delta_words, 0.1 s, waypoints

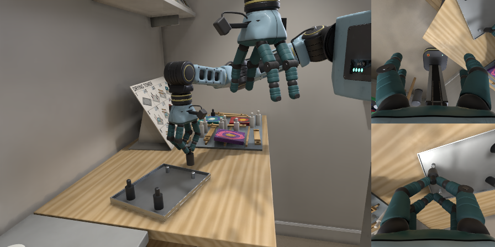R -18 269 723, 1 100 0, -72 1 -69, 6, tips 18 -11 130, 19 12 130, -19 6 129, -19 -5 129. L 137 70 478, 0 100 0, -34 0 94, 112, tips 19 66 131, 19 -66 131, -19 -66 131, -19 66 131. Base. Camera 372, -2 26 96, 100 6 0

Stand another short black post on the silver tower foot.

R down 10 near 4 tipleft 1 close 6t500510496i500482492m500488494r500512493 L away 1 tipaway 0 B500499500
